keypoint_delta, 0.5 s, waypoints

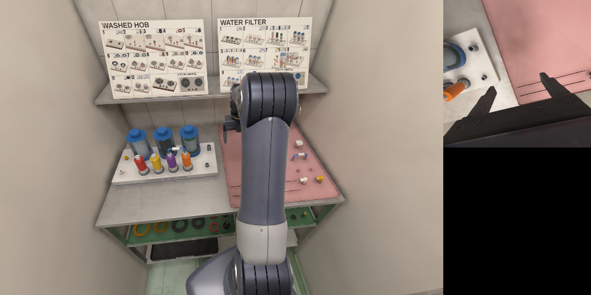R 70 538 599, 0 100 1, 99 0 12, 96. Base. Camera 738, 0 70 71, 100 0 0

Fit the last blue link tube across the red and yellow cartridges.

R689544528502501500503499498 B500500500
